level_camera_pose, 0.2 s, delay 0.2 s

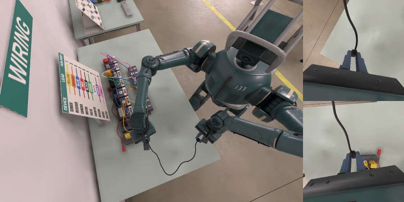R -62 761 176, 8 99 -15, -86 -1 -50, 15. L 223 800 191, -21 96 -17, -64 -1 77, 15. Base. Camera 1740, -4 88 47, 100 5 0
R484690294508599485414499450015 L556700298479596483436499577015 B500500500

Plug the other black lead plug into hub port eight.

R490691298510594469404501473000 L553698292472592475432499573000
